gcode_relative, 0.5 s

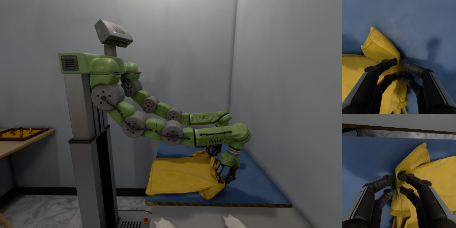R 600 -191 44, -27 0 -96, -96 0 27, 0, tips 18 -9 146, 18 3 144, -18 7 147, -18 -9 147. L 601 94 44, -27 0 -96, 96 0 -27, 0, tips 18 6 145, 18 -9 146, -18 -6 147, -18 5 143. Base. Camera 380 -940 563, -3 97 -24, 100 3 -1

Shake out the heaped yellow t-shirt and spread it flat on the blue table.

T1 G91 G1 X9.4 Y-8.9 Z-10.8 A0.4 B2.7 C0.0 S0.0
T2 G91 G1 X10.4 Y-8.1 Z-10.7 A0.3 B2.5 C0.0 S0.0
